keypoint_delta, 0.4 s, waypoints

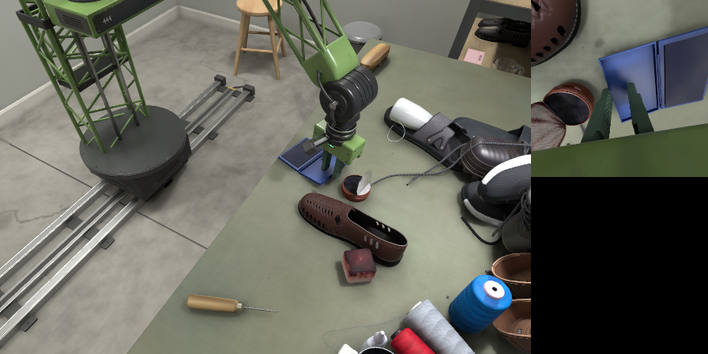R 159 680 618, -2 100 2, -69 -3 72, 25. Base. Camera 1447, 0 75 67, 100 0 0

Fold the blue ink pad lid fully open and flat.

R496507504502499498509501491 B500500500
